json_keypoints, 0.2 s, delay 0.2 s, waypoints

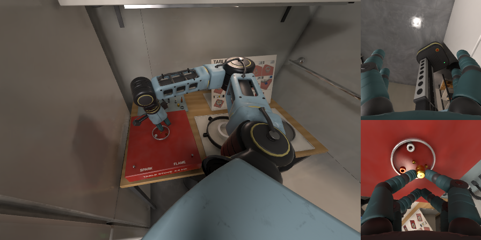R 401 -288 969, 7 -29 -96, 96 -23 13, 9, tips 19 -13 131, 19 13 131, -19 6 129, -19 -5 129. L 156 460 1133, -5 7 -100, 83 -55 -8, 112, tips 19 66 131, 19 -66 131, -19 -66 131, -19 66 131. Base. Head -50 47. Camera 102 -60 1392, 44 -52 -74, -76 -64 0
{"right": {"points": [393.0, -253.5, 1083.4, 386.7, -284.4, 966.7, 415.0, -291.1, 970.6], "thumb": [18.6, -12.9, 130.6], "index": [18.6, 12.8, 130.9], "middle": [-18.6, 5.7, 129.3], "ring": [-18.6, -5.1, 129.0]}, "left": {"points": [161.7, 451.4, 1252.4, 211.0, 423.3, 1127.8, 101.4, 495.7, 1137.8], "thumb": [18.6, 66.1, 131.1], "index": [18.6, -66.1, 131.0], "middle": [-18.6, -66.1, 131.0], "ring": [-18.6, 66.1, 131.0]}, "base": [0.0, 0.0, 0.000], "head": [-0.870, 0.827]}

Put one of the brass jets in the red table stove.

{"right": {"points": [385.0, -253.4, 1079.4, 385.6, -284.4, 963.1, 405.3, -287.1, 965.6], "thumb": [18.6, -0.8, 125.6], "index": [18.6, -7.0, 121.1], "middle": [-18.6, -9.8, 121.4], "ring": [-18.6, 9.8, 121.2]}, "left": {"points": [161.5, 450.9, 1252.6, 210.9, 422.8, 1128.1, 101.4, 495.3, 1137.9]}, "head": [-0.880, 0.826]}
